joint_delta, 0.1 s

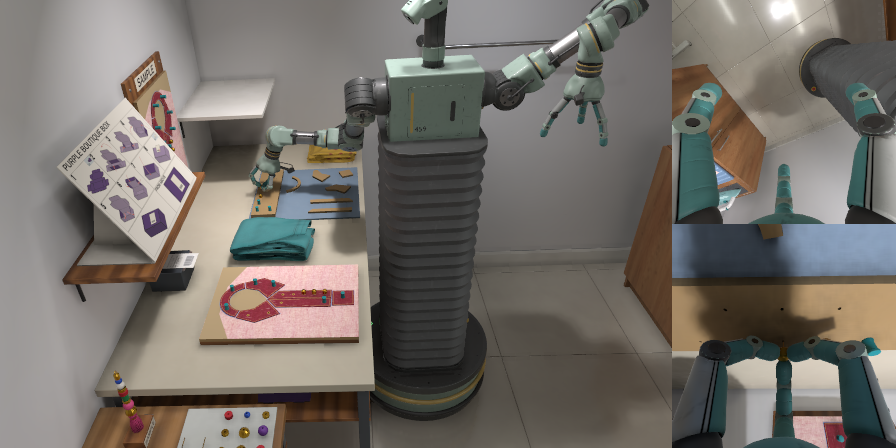R joints -47 0 97 89 72 -86 -38, -275 -614 38, -1 -38 -93, 85 -49 19, 10, tips 0 -14 131, 11 6 130, -11 6 131. L joints -4 128 25 125 -79 99 -79, 307 330 482, 0 0 -100, 0 -100 0, 142, tips 0 82 147, 71 -41 147, -71 -41 147. Torso joints 480. Base. Camera 1600 -279 1073, -84 -2 -55, 1 100 -5

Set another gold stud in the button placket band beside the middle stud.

R504489507512495518488490t500503498i497498499m503498498 L500500501500501500501500 B500500500
